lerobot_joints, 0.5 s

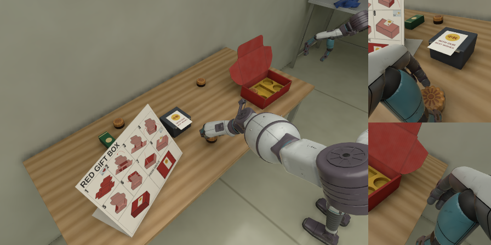R joints 118 79 -120 133 37 -42 74, 564 -273 953, 6 19 -98, 99 12 8, 70, tips 21 13 153, 30 103 155, 6 104 155. L joints 79 81 -90 110 22 -47 124, 647 516 842, 33 -26 -91, -63 -78 0, 33, tips 21 -21 153, 21 -94 154, 9 -55 79. Torso joints 497. Base. Camera 188 1099 1697, 52 -46 -72, -69 -72 -4
{"right_j1.pos": 117.8, "right_j2.pos": 78.9, "right_j3.pos": -120.4, "right_j4.pos": 132.9, "right_j5.pos": 36.8, "right_j6.pos": -42.3, "right_j7.pos": 74.2, "right_grip.pos": 59, "right_thumb_x.pos": 21.3, "right_thumb_y.pos": 12.9, "right_thumb_z.pos": 153.1, "right_index_x.pos": 29.8, "right_index_y.pos": 103.5, "right_index_z.pos": 154.9, "right_middle_x.pos": 5.6, "right_middle_y.pos": 103.8, "right_middle_z.pos": 154.7, "left_j1.pos": 78.6, "left_j2.pos": 81.4, "left_j3.pos": -90.0, "left_j4.pos": 110.5, "left_j5.pos": 22.0, "left_j6.pos": -46.8, "left_j7.pos": 124.2, "left_grip.pos": 28, "left_thumb_x.pos": 21.4, "left_thumb_y.pos": -21.3, "left_thumb_z.pos": 153.1, "left_index_x.pos": 21.4, "left_index_y.pos": -93.9, "left_index_z.pos": 154.4, "left_middle_x.pos": 8.8, "left_middle_y.pos": -55.2, "left_middle_z.pos": 78.8, "t1.pos": 497.4, "forward.pos": 0.0, "left.pos": 0.0, "turn_left.pos": 0.0}

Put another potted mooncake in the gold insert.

{"right_j1.pos": 117.8, "right_j2.pos": 78.8, "right_j3.pos": -120.4, "right_j4.pos": 132.8, "right_j5.pos": 36.9, "right_j6.pos": -42.3, "right_j7.pos": 74.2, "right_grip.pos": 59, "right_thumb_x.pos": 21.4, "right_thumb_y.pos": 12.6, "right_thumb_z.pos": 153.1, "right_index_x.pos": 29.8, "right_index_y.pos": 103.6, "right_index_z.pos": 154.9, "right_middle_x.pos": 5.6, "right_middle_y.pos": 103.9, "right_middle_z.pos": 154.7, "left_j1.pos": 82.0, "left_j2.pos": 82.0, "left_j3.pos": -85.5, "left_j4.pos": 116.9, "left_j5.pos": 31.2, "left_j6.pos": -53.7, "left_j7.pos": 116.9, "left_grip.pos": 15, "left_thumb_x.pos": 22.5, "left_thumb_y.pos": -35.1, "left_thumb_z.pos": 151.1, "left_index_x.pos": 23.6, "left_index_y.pos": -81.3, "left_index_z.pos": 152.7, "left_middle_x.pos": 8.8, "left_middle_y.pos": -55.2, "left_middle_z.pos": 78.7, "t1.pos": 497.4, "forward.pos": 0.0, "left.pos": 0.0, "turn_left.pos": 0.0}
